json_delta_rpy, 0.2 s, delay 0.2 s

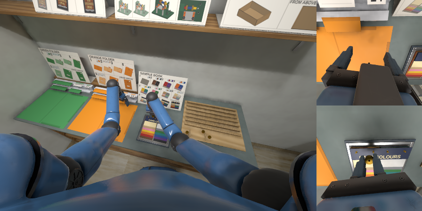R 537 68 87, -1 0 -100, -1 -100 0, 24. L 635 339 112, 8 -1 -100, -36 -93 -2, 94. Base. Camera 103 4 833, 58 3 -81, 6 -100 0

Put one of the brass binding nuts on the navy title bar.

{"right": {"position": {"x": 0.0, "y": 4.0, "z": -3.8}, "rotation": {"roll": -0.4, "pitch": 0.3, "yaw": 2.0}, "grip": 0.13}, "left": {"position": {"x": 0.1, "y": 0.3, "z": -0.1}}}
